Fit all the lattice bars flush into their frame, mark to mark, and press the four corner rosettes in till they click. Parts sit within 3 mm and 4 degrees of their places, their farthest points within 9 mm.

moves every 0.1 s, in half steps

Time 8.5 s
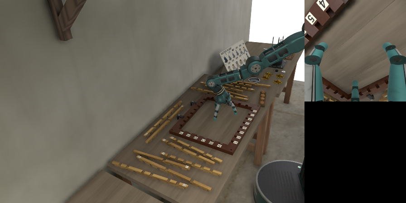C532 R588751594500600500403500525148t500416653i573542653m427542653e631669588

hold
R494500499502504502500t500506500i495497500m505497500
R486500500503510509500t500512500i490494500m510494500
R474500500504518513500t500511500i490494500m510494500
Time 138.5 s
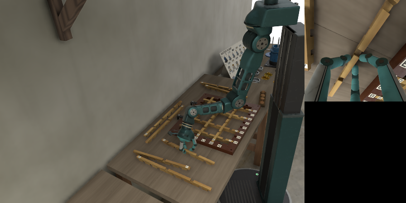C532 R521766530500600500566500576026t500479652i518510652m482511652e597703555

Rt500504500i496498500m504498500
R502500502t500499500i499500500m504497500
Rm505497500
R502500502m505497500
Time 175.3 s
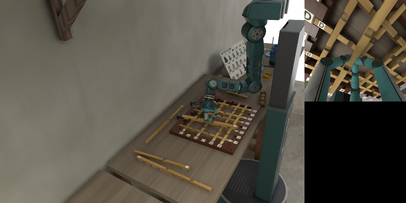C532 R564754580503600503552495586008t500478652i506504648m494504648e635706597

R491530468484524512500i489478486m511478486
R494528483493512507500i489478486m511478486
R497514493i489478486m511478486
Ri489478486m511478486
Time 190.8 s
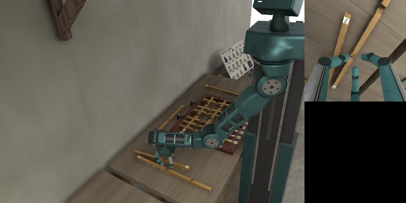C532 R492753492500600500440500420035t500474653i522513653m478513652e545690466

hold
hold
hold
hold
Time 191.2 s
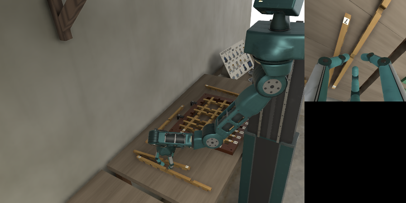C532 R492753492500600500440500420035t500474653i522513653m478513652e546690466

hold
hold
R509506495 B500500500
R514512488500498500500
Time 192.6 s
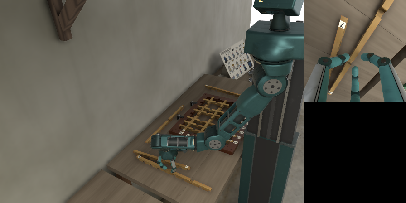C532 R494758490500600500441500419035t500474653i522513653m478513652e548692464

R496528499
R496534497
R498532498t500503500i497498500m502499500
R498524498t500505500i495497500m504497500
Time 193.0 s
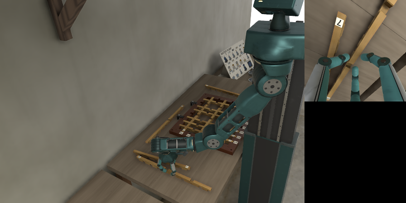C532 R494764490501600500441500419034t500475653i522513653m478513653e546690464

R500516500t500505500i495497500
Rt500505500i495497500m504497500
R500502500t500500499i495497500m505497500
R498500498t500499500i499499500
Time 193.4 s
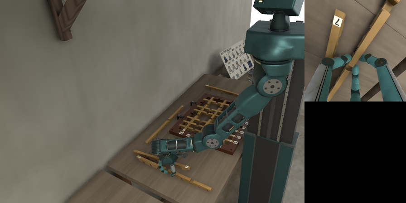C532 R493766490500600500441500419024t500479653i517510653m483510653e545690465

Rt500507498i492495496m507496497
R498500498t500521490i477486484m521488485
Rt500532481i465480471m533481472
R498500498t500536477i466480469m533481471
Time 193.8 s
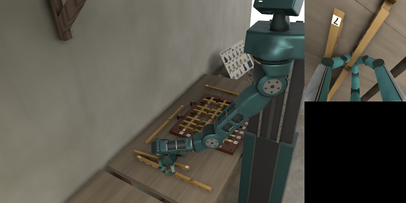C532 R493766489500600500441500419012t500479653i509505650m490506649e545690464

Rt500539475i472484475m525485478
Rt500538476i475484477m523486480
Ri475484477m523485480
Ri475484477m522485480
Rt500538475i476483477m522485480
R500498500i476483478m521484481
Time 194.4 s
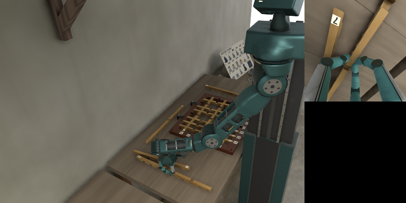C532 R493766489500600500441500419008t500477653i506503648m494504647e545689464

R500484500i476483478m521484481
R500468500i477482478m521483481
R500452502500498500500t500539475i477482478m520483482
R497444504500492500500i477481478m520483482
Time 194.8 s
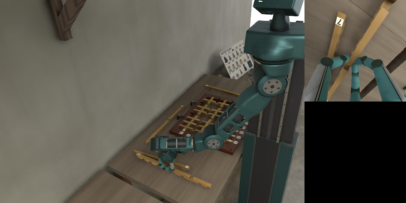C532 R493759489500600500442500419008t500477653i506503648m494504647e546691464

R489450517500478500500t500539474i478481478m519482481
R482466528500464500500t500537477i471483472m527485475
R479482531500458500500
R480492527502462500500
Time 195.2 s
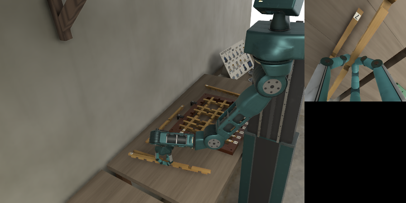C532 R489753494500600500464500407008t500477653i506503648m494503647e547691465

R485498522502470500500
R487500516502478500500
R493500509500486500500
hold
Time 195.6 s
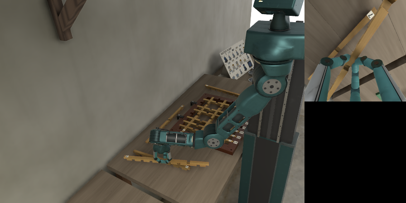C532 R487753497501600500477500403008t500477653i506503648m494503647e547691466

hold
hold
B498500500
B493500500
B485500500
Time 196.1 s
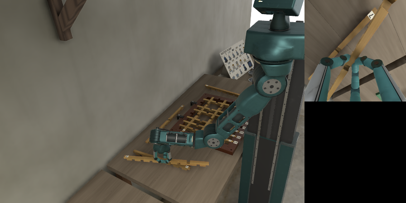C532 R487753498500600500477500403008t500477653i506503648m494503647e548691467

B476500501
B468500502
B461500503
B454500503
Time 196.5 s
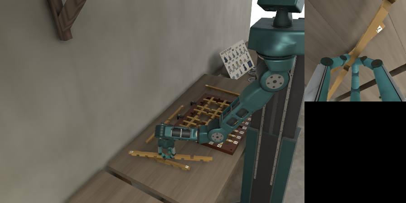C532 R495753508500600500477500403008t500477653i506503648m494503647e555691477

B447500503
B441499503
B437499502
B432500500
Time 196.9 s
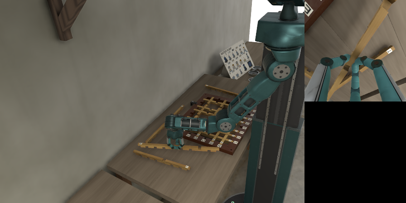C532 R508753525500600500478500403008t500477653i506503648m494503647e569691495

B429500499
B426500501
B425500502
B424500500
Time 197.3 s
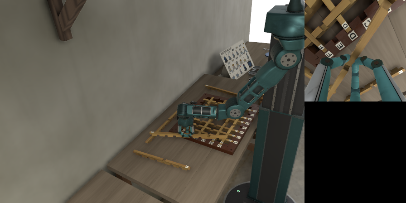C532 R526753550500600500477500403008t500477653i506503648m494503647e586691519

B424500501
B426500501
B428500501
B431500501
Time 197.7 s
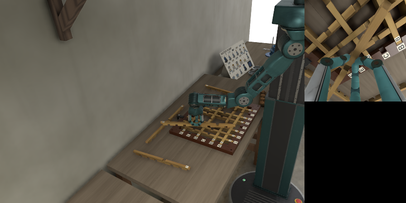C532 R542753572500600500478500403008t500477653i506503648m494503647e604691544

B435500501
B440500501
B445500501
B452500501
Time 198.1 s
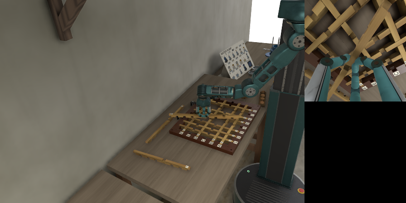C532 R559753595500600500478500402008t500477653i506503648m494503647e619691564

B458500500
B466500500
B474500500
B482500500
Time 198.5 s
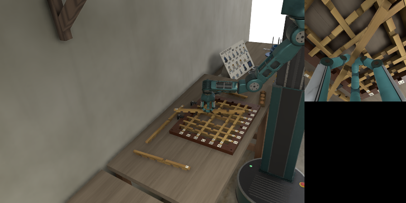C532 R567753606500600500478500402008t500477653i506503648m494503647e628691576

B490500500
hold
hold
hold
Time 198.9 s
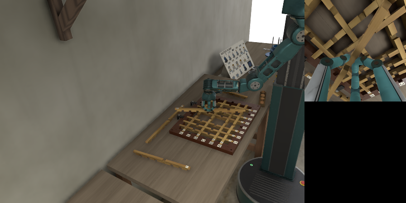C532 R569753608500600500478500402008t500477653i506503648m494503647e629691578

hold
hold
hold
hold
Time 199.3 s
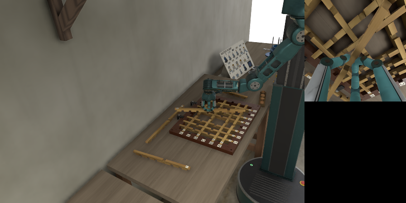C532 R569753608500600500478500402008t500477653i506503648m494503647e629691578

hold
hold
R500500500500490500500
R500500502500480500500
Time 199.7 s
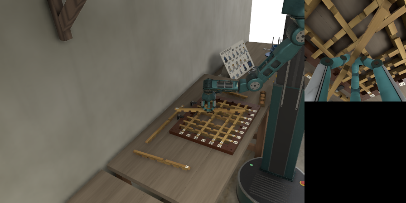C532 R568753608500600500480500402008t500477653i506503648m494503647e630691578

R500498502500470500500
R498498502502460500500
R496498501502448500500
R496500501500440500500
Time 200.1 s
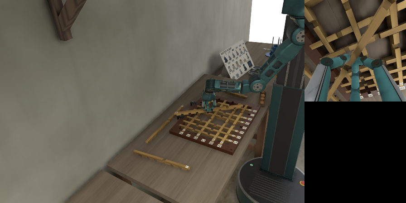C532 R568753609500600501502501400008t500477653i506503648m494503647e634694577

R495500503500436502500
R495500505502434502500
R495500503502434502500
R495500503502436502500
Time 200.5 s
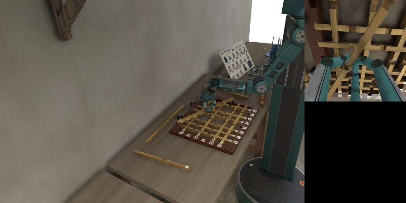C532 R567753610499600501547502411008t500477653i506503648m494503647e640698578

R497506504500442500500
R497512504500450500500
R497522504500464500500
R500530502500476502500
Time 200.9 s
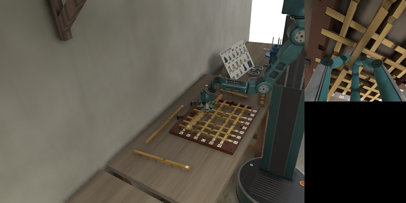C532 R566756610499600501578502438008t500477653i506503648m494503647e644699579

R502522500
hold
hold
hold
hold
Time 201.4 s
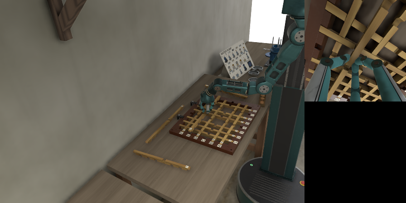C532 R566759610498600501581502441008t500477653i506503648m494503647e645699579

R500504500502500500500
R502508498
R502514498
R502518500
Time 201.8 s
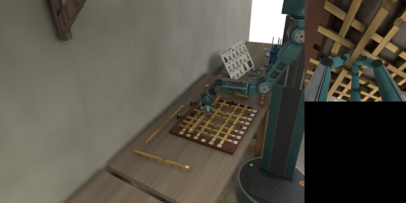C532 R566760610498600502581503441008t500477653i506503648m494503647e645699579

R500520500
R500522500
R500522500
R500518500
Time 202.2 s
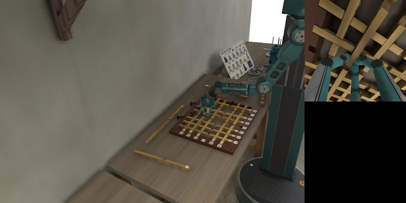C532 R566764610498600502581503441008t500477653i506503648m494503647e644699579

R500510500
hold
hold
Rt500521491i484491488m515492489
Rt500500501i499500500m501500500
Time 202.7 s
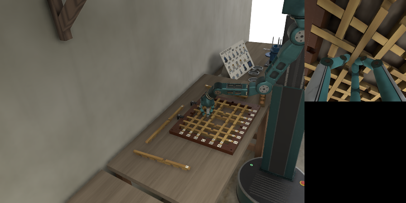C532 R566765610498600502581503441008t500476653i506503648m494503647e644699579

R500502500t500499500i501500500m499500500
R502500500t500499499i502501500m499501500
R502498498t500500499
R502494498
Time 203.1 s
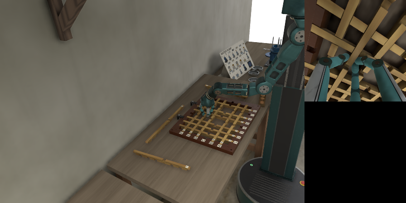C532 R566765610498600502581503441013t500473654i507504648m492505648e645699579

R504482499
R505470497498500498500t500499499i502501500m498501500
R509474495497500495500t500497499i510506502m491505502
R509486491493500493500t500497499i512507503m489507504
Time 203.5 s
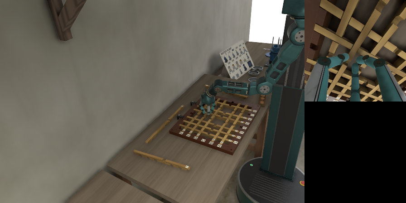C532 R568760609500600500581500441022t500471653i513507650m488507649e645699579

R511500492493500491500t500500499i511506503m489506504
R507504495495500493500t500503500
R505512497497500495500i504502501m496502501
R502514498t500502500
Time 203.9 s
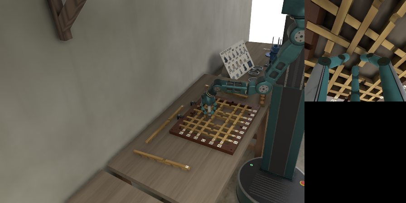C532 R569761608504600497581495441033t500474652i521512652m479512652e644699579

R502518498m498501500
R505520497
R503518496
R505516497
Rt500498502
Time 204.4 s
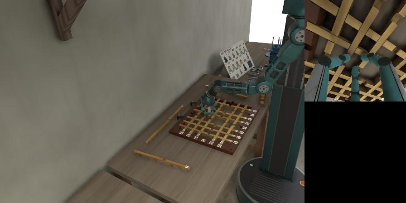C532 R569762609503600498581497441033t500476651i522513652m478513652e644699579

Rt500497502
hold
R505508497t500496503i501500501
R505498497
R505486497t500496502
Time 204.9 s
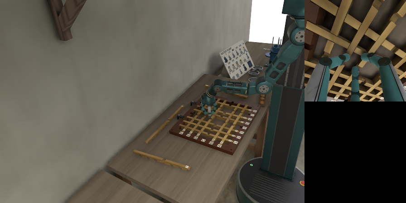C532 R569761608504600497581495441036t500474653i523513653m478513652e644699579

R502472498t500497501
R500460500t500500499
R500458500t500502499
R500472500
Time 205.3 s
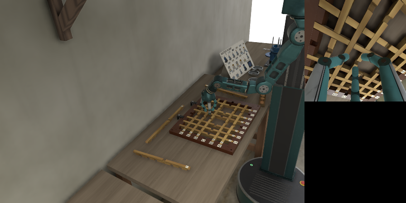C532 R569754608504600497581495441036t500473653i523513653m478513652e644699579

R500488500
hold
hold
hold
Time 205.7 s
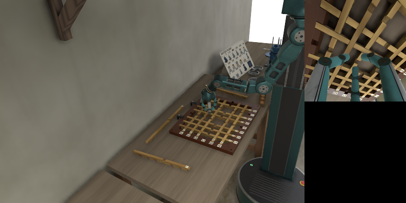C532 R569753608504600497581495441036t500474653i523513653m478513652e644699579

B506500500
B516500500
B528500500
B538500500
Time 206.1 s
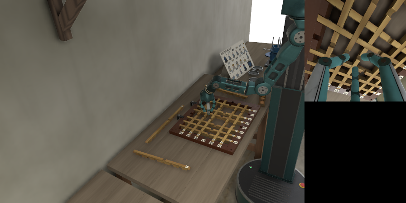C532 R567753604504600496581495442036t500474653i523513653m478513652e641699575

B548500500
B557500499
B564500499
B568500499
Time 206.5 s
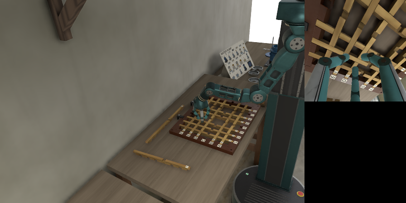C532 R553753586504600497581495441036t500474653i523513653m478513652e628699557

B570500500
B570500500
B569500500
B565500500
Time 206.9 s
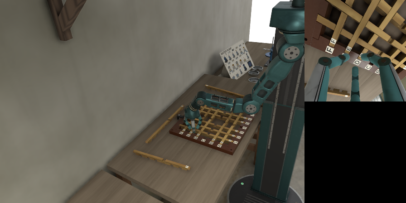C532 R534753559504600497581495441036t500474653i523513653m478513652e611699534

B561500500
B553500500
B544500500
B533500500
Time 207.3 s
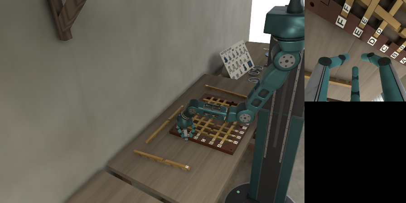C532 R522753542504600497581495441036t500474653i523513653m478513652e598699515

B522500500
B511500499
B506500494
B510500483
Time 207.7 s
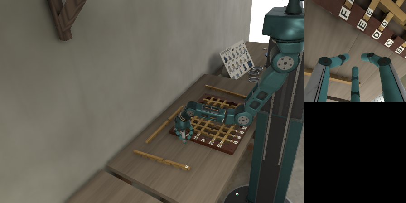C532 R520753540504600497580495441036t500474653i523513653m478513652e594699510

B519499467
B527499452
R495502495 B534498440
B540497432
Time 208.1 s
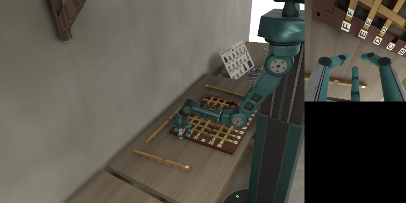C532 R518753546504600496573495432036t500474653i523513653m478513652e588699508

B544497424
B545497423
B544497425
B542497428
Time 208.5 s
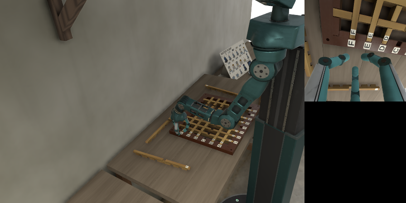C532 R515753560503600495554495416036t500474653i523513653m478513652e575699506

B538497435
B532498445
B524499459
B516499474
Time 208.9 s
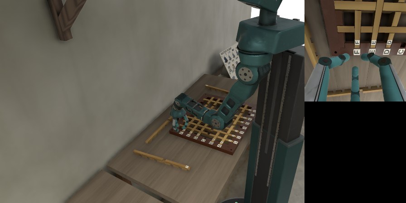C532 R514753569502600495541495409036t500474653i523513653m478513652e566699507

B507499487
R502498498
hold
hold
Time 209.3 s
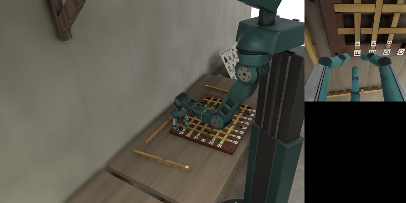C532 R515753569502600495540495409036t500474653i523513653m478513652e564699507

hold
R498502500
hold
hold
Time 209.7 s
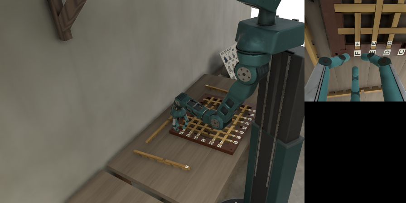C532 R515753569502600495540495408036t500474653i523513653m478513652e564699507

hold
R492500485500508500500 B500500500
R479500466502516500500
R466500446502524500500
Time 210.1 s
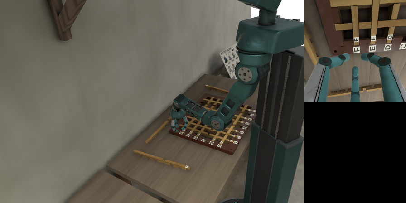C532 R513753566502600495535495406036t500474653i523513653m478513652e564699505

R458500433502532500500
R446500415502540500500
R438500402502546500500
R431500392502552500500
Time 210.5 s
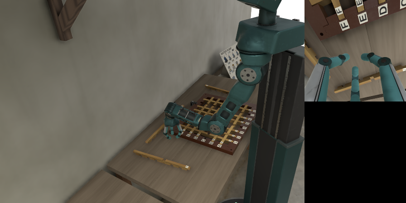C532 R501753547500600497505497400036t500474653i523513653m478513652e560700498

R430498390502554500500
R430500390502554500500
R431500394502552498500
R437504406502546498500
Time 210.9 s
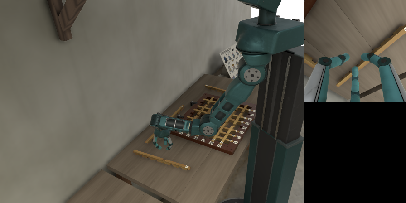C532 R489753527500600499472499404036t500474653i523513653m478513652e547695492

R449510421500538500500
R466522444500528500500
R479528466500518500500
R490520484
